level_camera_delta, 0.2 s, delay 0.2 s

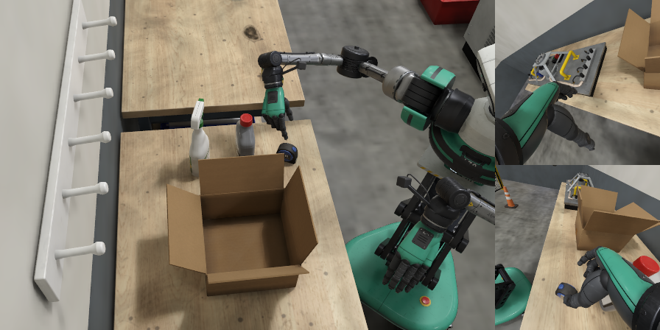R 175 1212 1103, 41 91 -11, -24 -1 -97, 48, tips 15 4 125, 15 89 126, 7 44 74, -10 40 66, -22 39 60. L 402 1080 550, 0 100 0, 61 0 79, 96, tips 15 12 123, 21 -106 124, 4 -106 125, -13 -107 122, -28 -104 102. Camera 1376, 3 79 61, 100 -4 0

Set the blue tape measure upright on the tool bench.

done
